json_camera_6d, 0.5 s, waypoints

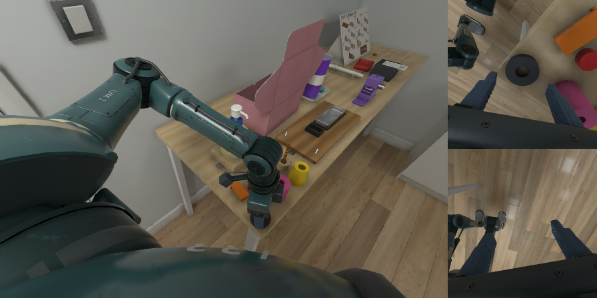R 486 203 228, 0 70 71, 94 24 -23, 84. L 104 163 511, 14 72 68, 34 -68 65, 75. Base. Head 35 46. Camera 532, 0 -70 -72
{"right": {"position": [0.486, 0.203, 0.228], "rotation": [0.334, -0.669, 0.664, 0.943, 0.240, -0.232], "gripper": 0.084}, "left": {"position": [0.104, 0.163, 0.511], "rotation": [-0.930, -0.145, 0.336, 0.340, -0.683, 0.647], "gripper": 0.075}, "base": [0.000, 0.000, 0.000], "head": [0.619, 0.800]}

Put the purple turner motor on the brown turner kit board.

{"right": {"position": [0.486, 0.203, 0.228], "rotation": [0.333, -0.669, 0.664, 0.943, 0.240, -0.231], "gripper": 0.084}, "left": {"position": [0.109, 0.100, 0.448], "rotation": [-0.623, -0.659, 0.421, 0.778, -0.466, 0.422], "gripper": 0.090}, "base": [0.000, 0.000, 0.000], "head": [0.617, 0.799]}
